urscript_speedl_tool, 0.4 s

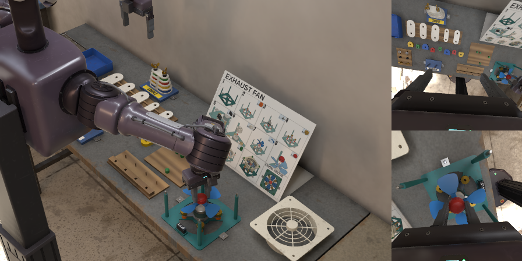R 6 1344 1244, 0 100 0, -89 0 -46, 35. L -202 985 1672, 0 100 0, 73 0 -68, 110. Base. Camera 1452, -1 65 76, 100 1 0

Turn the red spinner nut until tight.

speedl(in_tool([-0.001, 0.000, 0.000, 0.00, -0.02, 0.24]), a=5) # right
rq_move(196) # right
speedl(in_tool([0.000, 0.000, 0.000, 0.00, 0.00, 0.00]), a=5) # left
rq_move(0) # left
set_base([0.000, 0.000, 0.000])
